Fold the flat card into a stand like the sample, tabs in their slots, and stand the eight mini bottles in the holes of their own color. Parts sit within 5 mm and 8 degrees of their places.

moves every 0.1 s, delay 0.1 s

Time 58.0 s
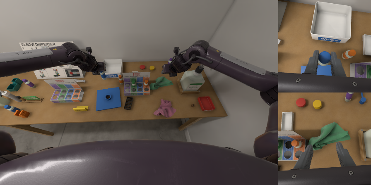C558 R550625369495584554600500509050e613563287 L438629374495580559600500509024e391543284 E500557

R552502495500510500500 L551500482500507501500
R549507495500509500500 L554500489500507500500
R539512496500507500500 L555499496500507500500
R527516496500504500500 L555499501500508500500e536500526
R513511497501502500500e503499495 L554499506500508499500e538500525
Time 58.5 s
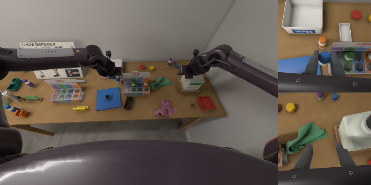C558 R576630367503584554600501493050e623562273 L470629368503580559600500494024e405542296 E500557

R503503498 L553499509500507499500e540502522
L552500510500507500500
L551504509500507500500
L545514508500506500500
L535526506500505500500
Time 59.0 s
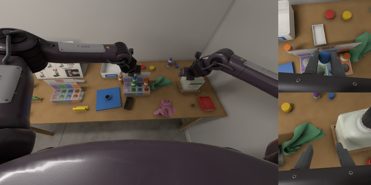C558 R577631366503584555600501493050e623561272 L498632374510581558598500482024e427545307 E500557

L519532503501503499500
L504531500
L497518499
L497505499
hold
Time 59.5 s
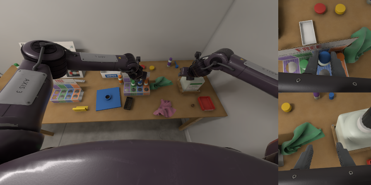C558 R577631366503584555600501493050e624561272 L503645375513580558598500479024e433553308 E500557

L499499498
hold
hold
hold
hold
R498499499 L498499499
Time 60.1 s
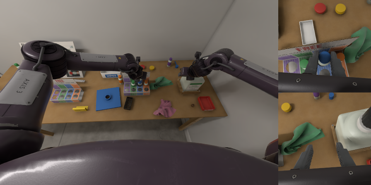C558 R577631366503584555600501493050e623561272 L503645375513580558598500479024e432553308 E500557

R497499499 L496499499
R497499499
hold
hold
hold
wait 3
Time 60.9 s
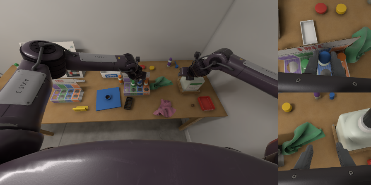C558 R576631366503584555600501493050e623561273 L502645375513580558598500479024e432553308 E500557

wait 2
L499504498
L500510497
L500513498
L499512499
L499508499
hold
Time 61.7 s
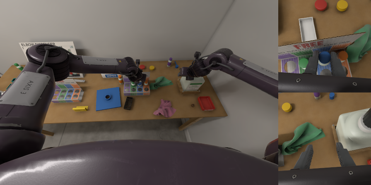C558 R576631366503584555600501493050e623561273 L502651375512581558598500479024e433556308 E500557

hold
hold
hold
L499513499e507505501
L499526499
L499523498
